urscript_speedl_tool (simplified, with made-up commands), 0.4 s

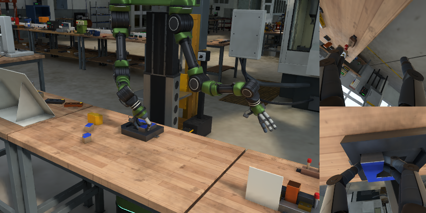R -79 668 1612, 18 93 32, -83 -4 56, 40, tips 0 -29 145, 12 28 146, -12 28 146. L 582 595 1453, 46 77 -45, 11 46 88, 126, tips 0 75 145, 12 -74 147, -12 -74 147. Base. Camera 1621, 1 32 95, 100 -2 0

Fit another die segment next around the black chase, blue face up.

right: speedl(in_tool([0.004, -0.002, 0.007, 0.00, 0.00, 0.00]), a=5)
right: rq_move(203)
right: set_thumb([0.000, 0.000, 0.000])
right: set_index([0.000, 0.000, 0.000])
right: set_middle([0.000, 0.000, 0.000])
left: speedl(in_tool([0.000, 0.000, 0.000, 0.00, 0.00, 0.00]), a=5)
left: rq_move(0)
left: set_thumb([0.000, 0.000, 0.000])
left: set_index([0.000, 0.000, 0.000])
left: set_middle([0.000, 0.000, 0.000])
set_base([0.000, 0.000, 0.000])
